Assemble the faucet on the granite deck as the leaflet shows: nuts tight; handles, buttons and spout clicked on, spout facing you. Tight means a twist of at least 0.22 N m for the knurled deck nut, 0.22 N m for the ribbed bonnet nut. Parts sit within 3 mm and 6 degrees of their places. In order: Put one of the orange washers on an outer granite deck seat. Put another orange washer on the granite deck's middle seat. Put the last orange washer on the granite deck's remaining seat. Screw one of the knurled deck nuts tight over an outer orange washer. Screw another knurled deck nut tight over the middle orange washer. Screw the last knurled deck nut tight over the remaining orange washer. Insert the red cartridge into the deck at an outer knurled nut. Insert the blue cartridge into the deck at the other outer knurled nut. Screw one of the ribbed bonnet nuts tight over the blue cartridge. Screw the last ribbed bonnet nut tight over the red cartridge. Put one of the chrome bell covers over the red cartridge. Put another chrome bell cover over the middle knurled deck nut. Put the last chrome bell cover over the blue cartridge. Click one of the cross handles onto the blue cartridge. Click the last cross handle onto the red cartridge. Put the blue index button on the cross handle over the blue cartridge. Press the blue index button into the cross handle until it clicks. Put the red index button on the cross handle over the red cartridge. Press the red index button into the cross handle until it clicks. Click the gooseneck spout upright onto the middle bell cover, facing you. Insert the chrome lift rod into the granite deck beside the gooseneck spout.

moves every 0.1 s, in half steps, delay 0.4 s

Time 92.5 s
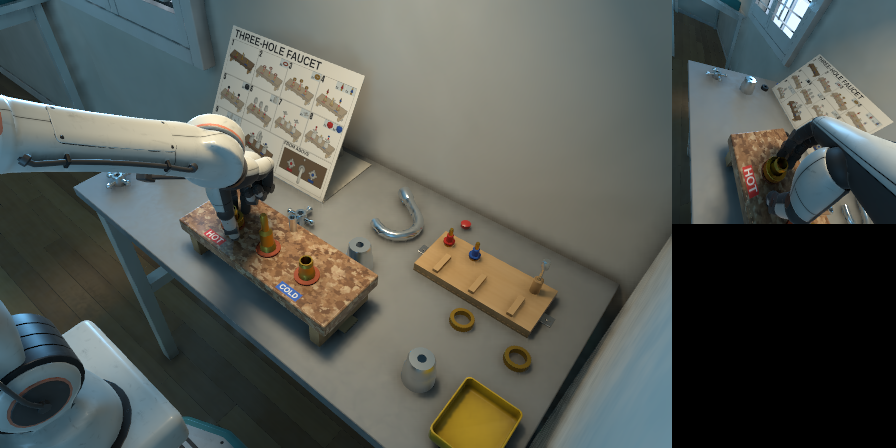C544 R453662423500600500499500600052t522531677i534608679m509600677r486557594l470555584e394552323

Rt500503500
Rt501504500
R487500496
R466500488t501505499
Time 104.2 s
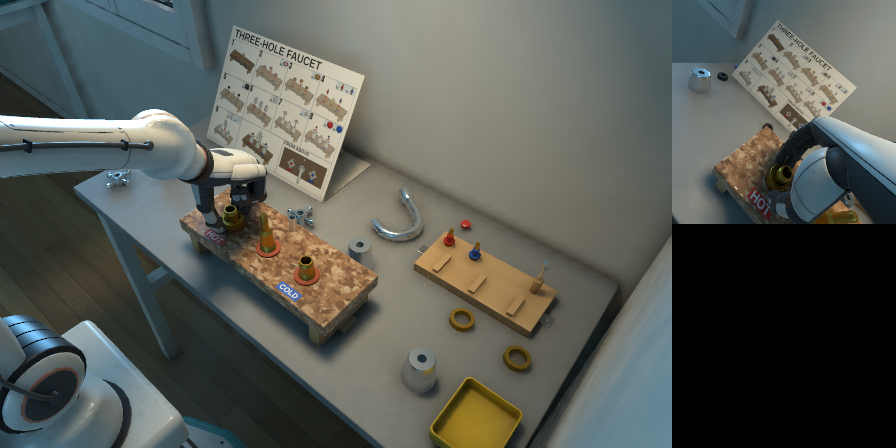C544 R448661425500600500544500590047t520532676i534601678m509601678r486557588l469556580e390553313

R536436486497530501500
R562456477497530501500
R585480468498532499500
R598496463498536499500
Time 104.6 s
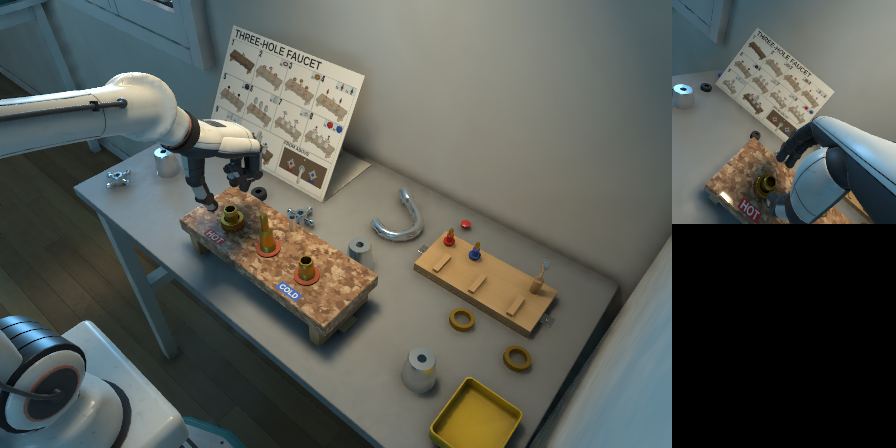C544 R448644425500600501557500582053t521530676i534603678m509604678r486558593l469556583e387555305

R602510461498538499500
R604520460499540497500
R600524460499538497500
R603526459497538496500
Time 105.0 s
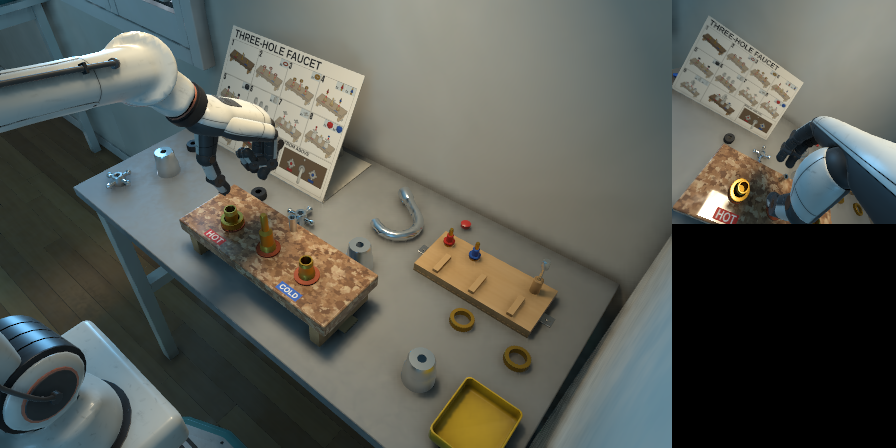C544 R460634421499600501574500567053t521529676i534603678m509604678r486557594l469555584e386555307

R603524459497538496500
R600526460497538496500
R602526461497538496500
R599526462497538496500
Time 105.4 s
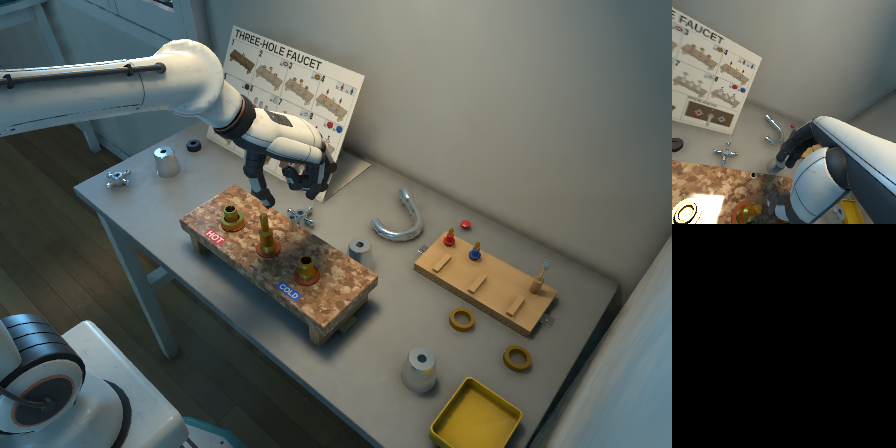C544 R482637412498600501590501543053t521529676i534603678m509604678r486557594l469555584e389553316

R602526461498540495500
R600526460498540495500
R601526458499538497500
R600526460499538497500
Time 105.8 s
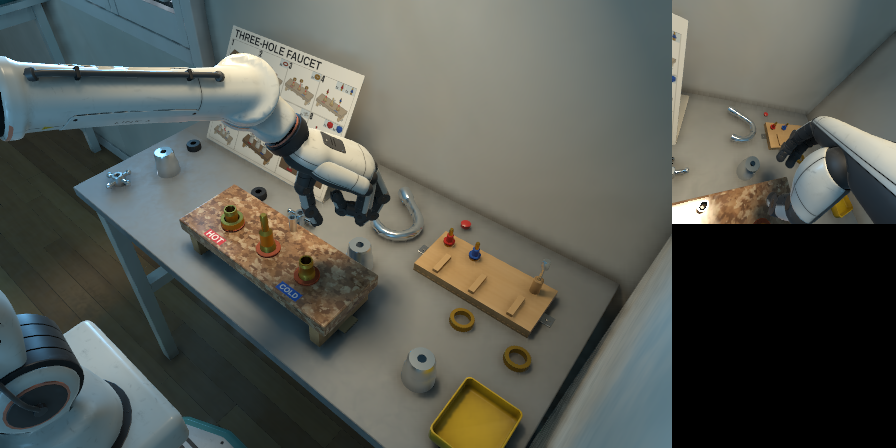C544 R503643404498600501599502517053t521529676i534604678m509604678r486557594l469555584e398551327

R597528461497538496500
R597532461497538496500
R597540461497538496500
R594548463497538496500
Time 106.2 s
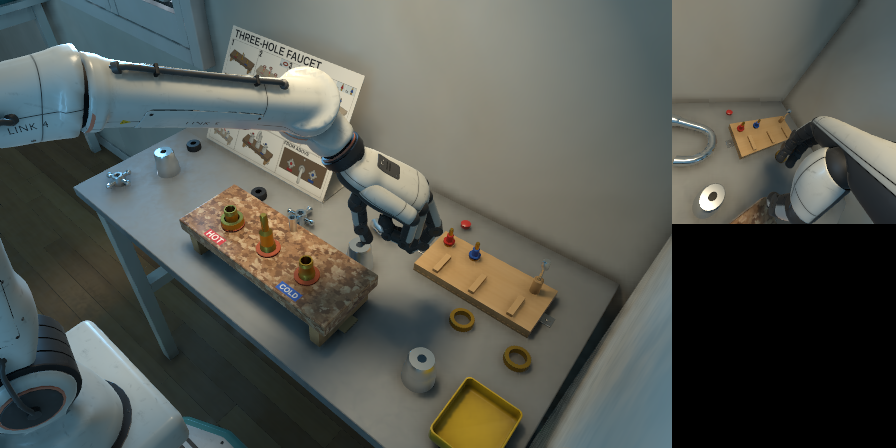C544 R525648396498600501599502487053t521529676i534604678m509604678r486557594l469555584e412553337

R578556469499536497500
R555564478499532497500
R531570486497530496500
R512574495497526496500
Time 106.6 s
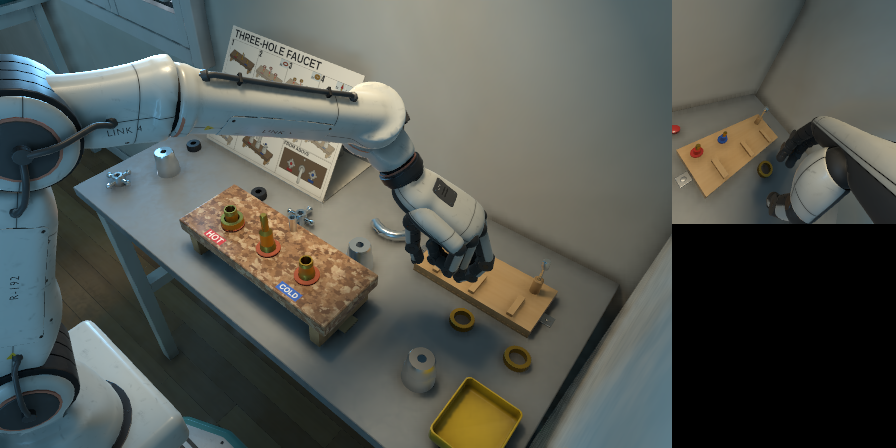C544 R547655388499600501592502460053t521529676i534604678m509604678r486557594l469555584e430559346

R501562498499520497500
R498546499499514497500
R498524499
R496512498500502500500
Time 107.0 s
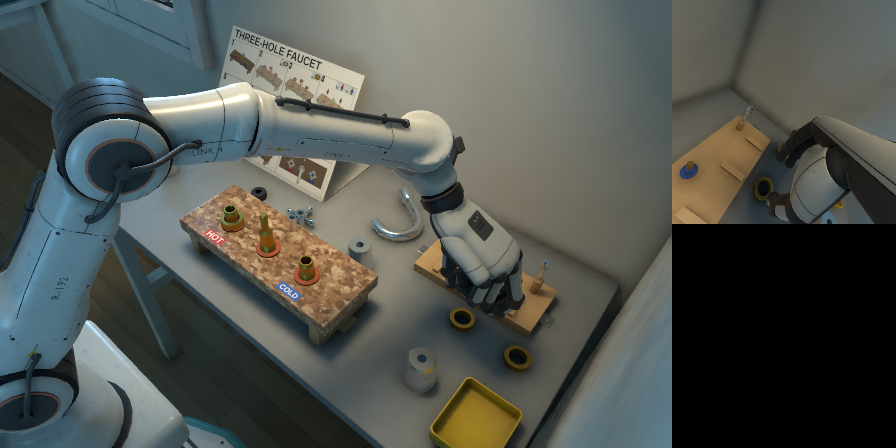C544 R560669383499600500579501438053t521529676i534604678m509604678r486557594l469555584e445568353

R498502499
hold
hold
hold
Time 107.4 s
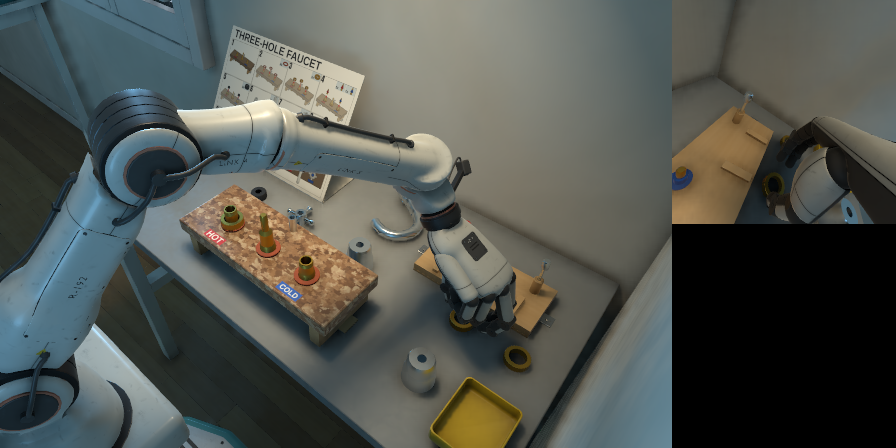C544 R560679383500600500572500430053t521529676i534604678m509604678r486557594l469555584e450573356

hold
hold
R496498498
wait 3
R496498500
R491502500
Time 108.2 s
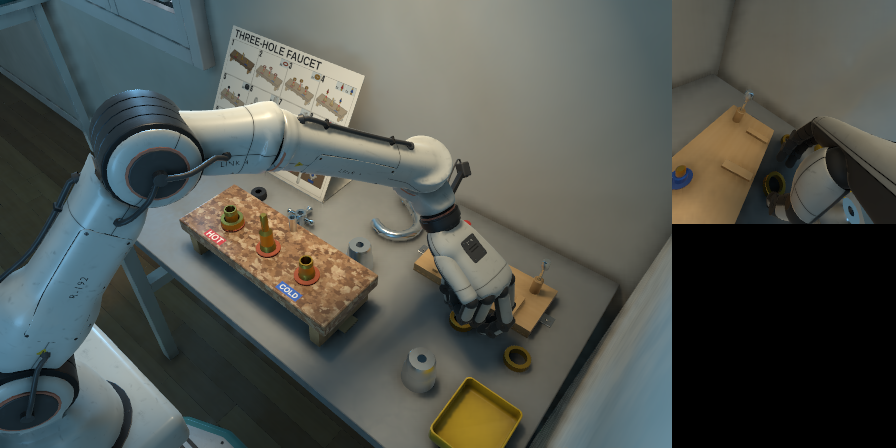C544 R560680383500600500571500430053t521529676i534604678m509604678r486557594l469555584e450573356

R489504499
R489504499
R494506499
R496510498
R498510499
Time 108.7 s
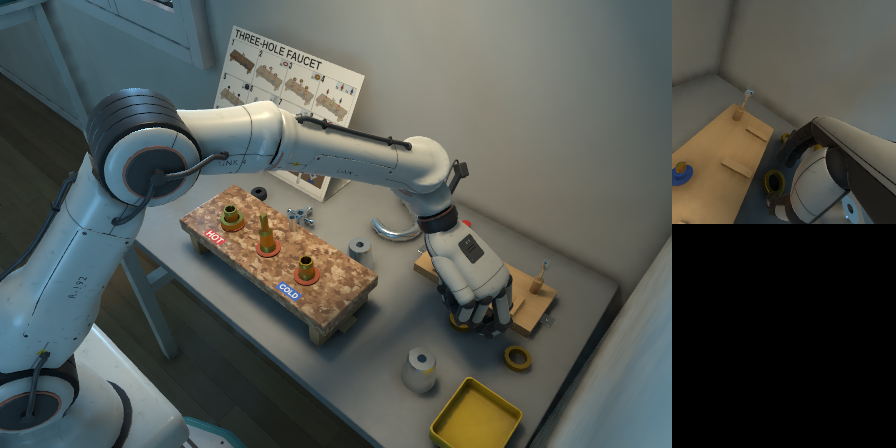C544 R559680383500600500571500430053t521529676i534604678m509604678r486557594l469555584e450572356

R498510499
R498508499
R498506499
R500504500
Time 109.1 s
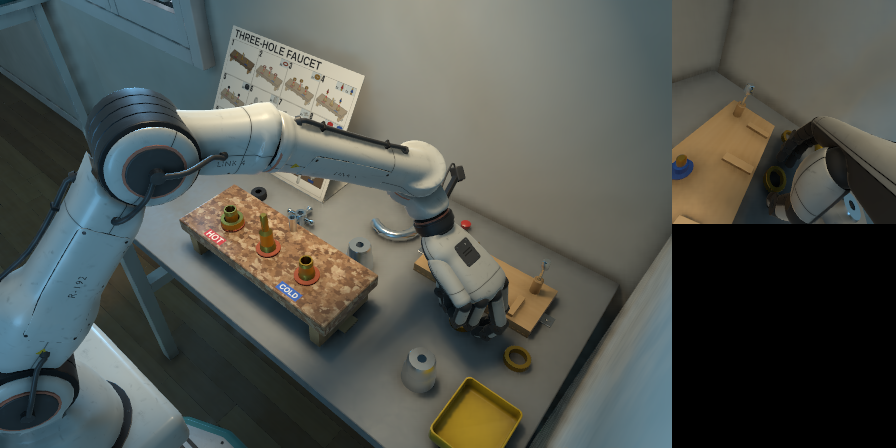C544 R558682383500600500571500430053t521529676i534604678m509604678r486557594l469555584e450572356

R500504500
R498504499
R498504499
R498506499
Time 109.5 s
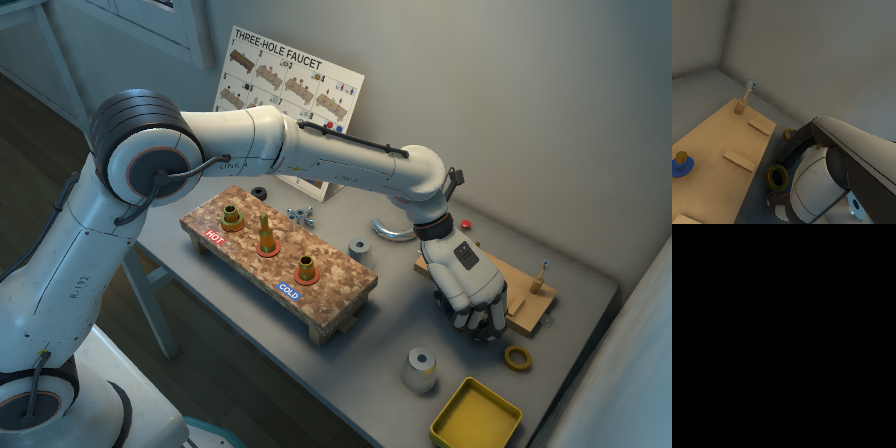C544 R558684383500600500571500430053t521529676i534604678m509604678r486557594l469555584e450573357

R498498499
Rt501500501
Rm500499500
hold
hold
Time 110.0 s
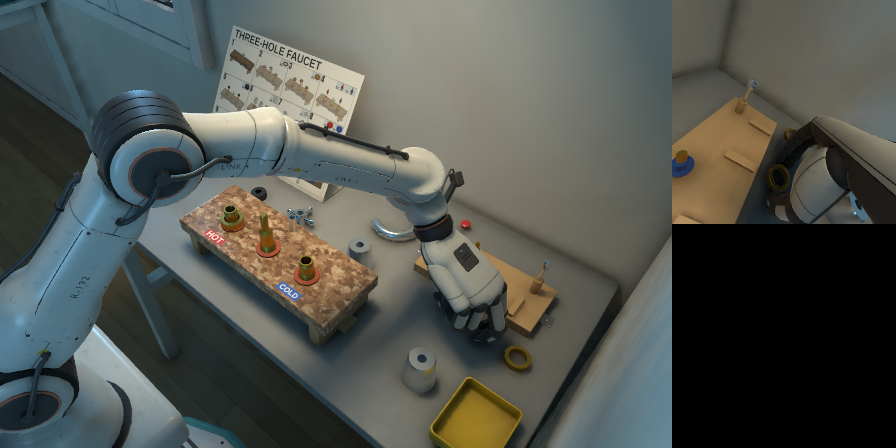C544 R558685383500600500571500430053t520529676i534603678m509604678r486557594l469555584e451573357

Rt501499500
Rt501503500i500498500m500497500
Rt500506500i500496500m500495500
Ri500496500m500495500
Rt500506500i500496500m500495500
Rt500505500i500496500m500495500
Rt500506499i500496500m500495500
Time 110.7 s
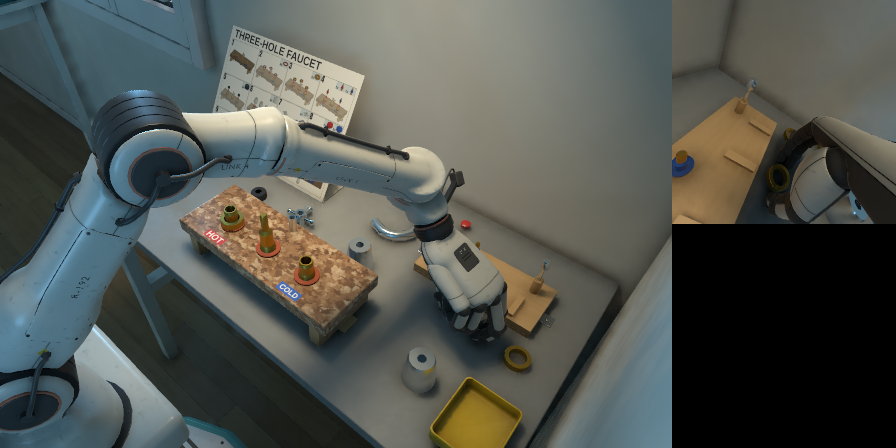C544 R558685383500600500571500430050t521530677i534602678m509602678r486557594l469555584e451573357

R498500499t500501499i500496500m500499500
Rt500502499i499500500m500499499
Rt501507499i499499500m500497499r500500498l501500499
Rt501512498i499497499m500495498r500500496l501501496
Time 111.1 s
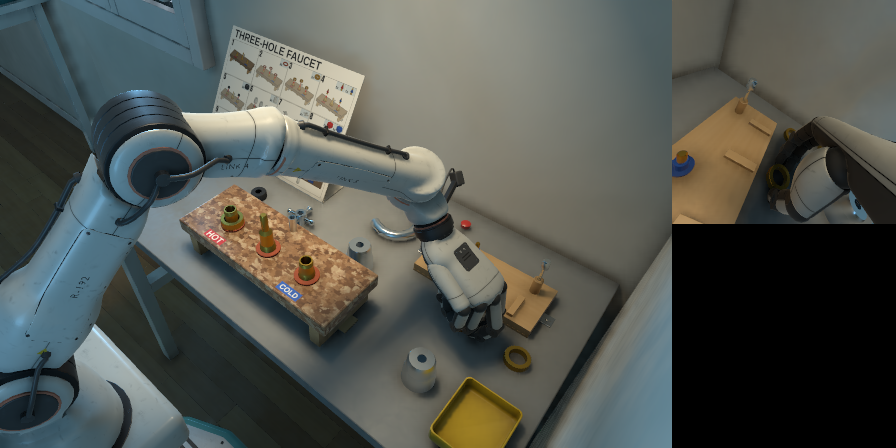C544 R558685383500600500571500430038t521536677i534597678m509595678r486557594l469555584e451573357

Rt501514497i500495499m500494498r500500496
Ri500494499m500493498r500500496l501501496
Rr500500496l501501497
Rr500500496l501501497
Rr500501496l500501497
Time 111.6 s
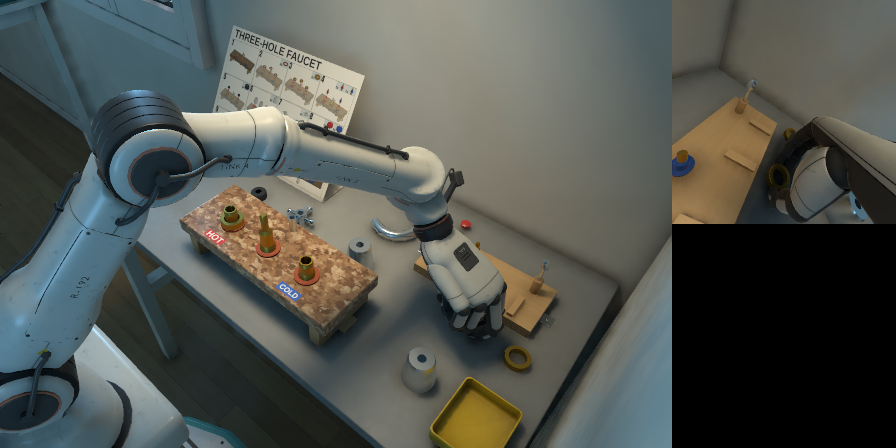C544 R558685383500600500571500430037t521537677i533596678m509595678r486557591l470556582e450573357

R498496499r500501496l500501497
R498476499500498500500
R498454499500494500500r499501496l500501497
R498430499500490500500
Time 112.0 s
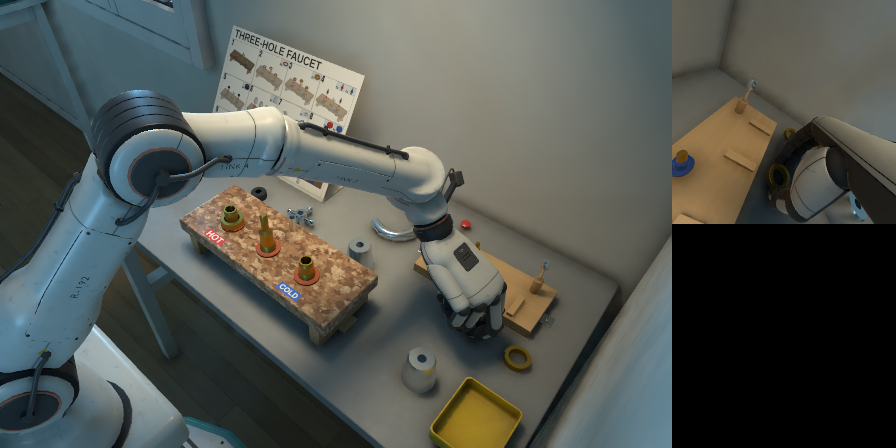C544 R558685383500600500571500430036t521538676i534596678m509595678r486557586l470557577e450573357

R493418501500486500500
R472416507500484500500r500502499
R446424514500484500500
R425436521500482500500
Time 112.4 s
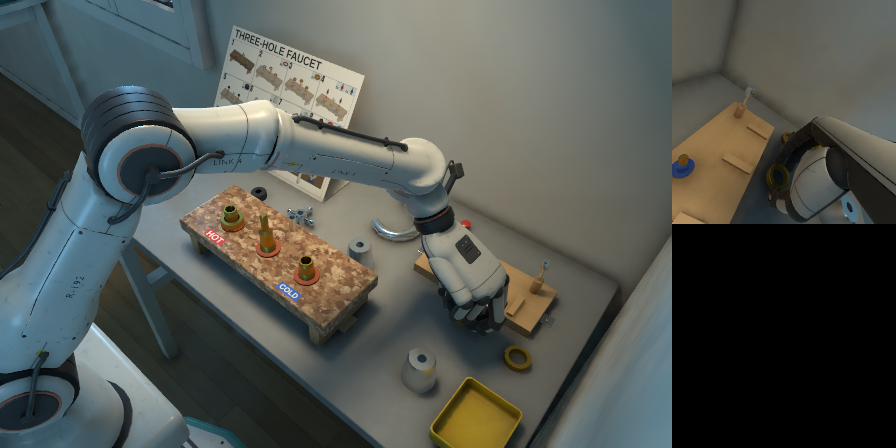C544 R558679383500600500573500432036t521538676i534596678m509595678r486558581l469559574e449571356

R413446524500480500500r499502499
R403452526499480502500
R400458527501480503500
R399464529501480503500
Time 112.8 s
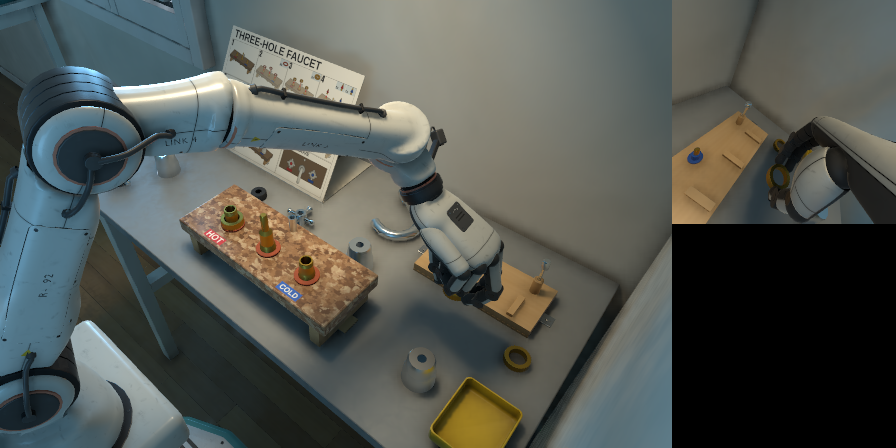C544 R550662385500600500581500441036t521538676i534596678m509595678r486560580l469559573e438563351

R399466529501480503500
R396466530501480503500
R395466529501480503500
R397468528500480504500
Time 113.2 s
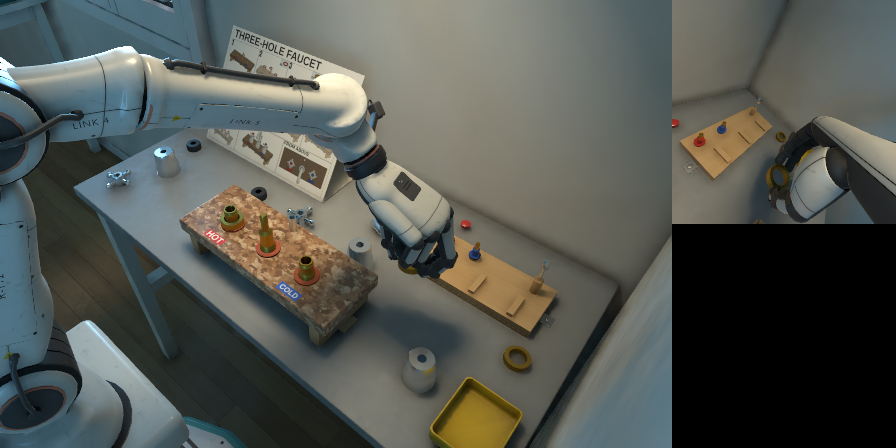C544 R529652391501600500589499455036t521538676i534596678m509595678r485561580l469559573e420555343

R399468529500480504500
R399470529500480504500
R399470529500480504500
R399470529500480504500
